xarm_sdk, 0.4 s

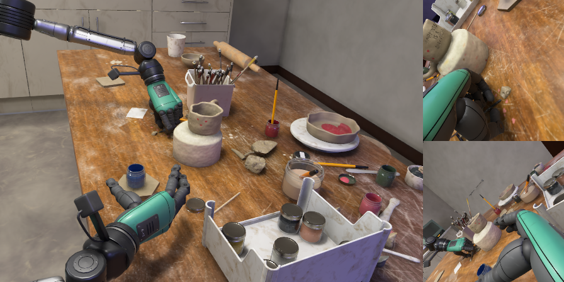R 511 -166 115, 10 99 -5, 99 -9 9, 96, tips 15 -12 123, 21 106 124, 4 107 125, -12 107 121, -28 103 103. L 655 200 0, 16 3 -99, -16 99 0, 6, tips 18 -32 106, 18 -61 107, 6 -44 75, -10 -40 66, -22 -39 60. Camera 378 -706 506, 37 79 -49, 92 -38 9
right.set_servo_cartesian([510.6, -166.2, 114.7, 120.9, -84.1, 143.8])
right.set_gripper_position(850)
right.move_thumb(15.1, -11.9, 122.9)
right.move_index(21.4, 105.5, 124.3)
right.move_middle(3.5, 106.5, 125.2)
right.move_ring(-12.3, 106.7, 121.4)
right.move_little(-28.0, 103.2, 102.9)
left.set_servo_cartesian([655.4, 200.2, 0.2, 179.9, 9.5, -170.9])
left.set_gripper_position(50)
left.move_thumb(17.8, -32.0, 105.9)
left.move_index(18.3, -61.4, 107.5)
left.move_middle(6.1, -44.0, 74.6)
left.move_ring(-9.7, -40.2, 66.1)
left.move_little(-21.5, -38.9, 59.9)

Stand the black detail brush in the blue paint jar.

right.set_servo_cartesian([510.8, -166.3, 114.7, 120.8, -84.1, 143.8])
right.set_gripper_position(849)
right.move_thumb(15.1, -12.0, 122.9)
right.move_index(21.4, 104.8, 124.6)
right.move_middle(3.6, 106.7, 125.2)
right.move_ring(-12.3, 107.3, 121.2)
right.move_little(-28.4, 104.4, 101.9)
left.set_servo_cartesian([655.5, 200.2, -2.0, 179.9, 9.5, -170.9])
left.move_thumb(17.5, -31.5, 106.0)
left.move_index(18.1, -60.8, 107.5)
left.move_middle(6.0, -44.0, 74.7)
left.move_ring(-9.8, -40.7, 65.8)
left.move_little(-21.4, -38.9, 60.0)
